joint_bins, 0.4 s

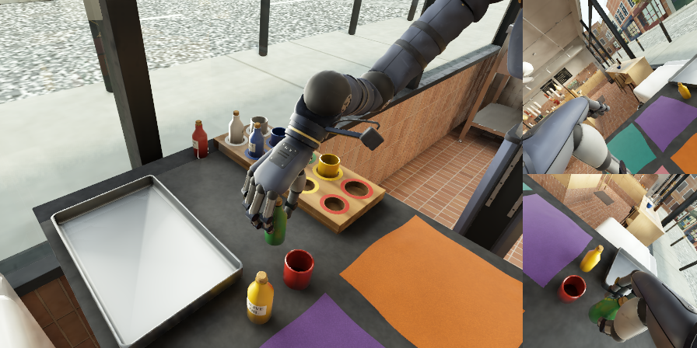R joints 34 18 -19 84 17 -75 16, 650 -226 83, 0 0 -100, 100 1 0, 32, tips 15 24 124, 21 71 126, 4 71 125, -13 66 122, -28 68 109. L joints 29 16 -3 137 22 -100 11, 509 190 322, 41 -9 -91, -89 19 -42, 96, tips 15 12 123, 21 -106 124, 4 -106 125, -13 -107 122, -28 -104 102. Torso joints 788. Base. Camera 948 45 479, -55 -58 -60, -75 66 4

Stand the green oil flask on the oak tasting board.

127 143 139 158 148 103 117 46 128 128 128 128 128 128 128 128 128 128 128 128 128 128 128 128 128 128 128 128 128 128 255 128 128 128 128 128 128 128 128 128 128 128 128 128 128 128 128 128 128 128
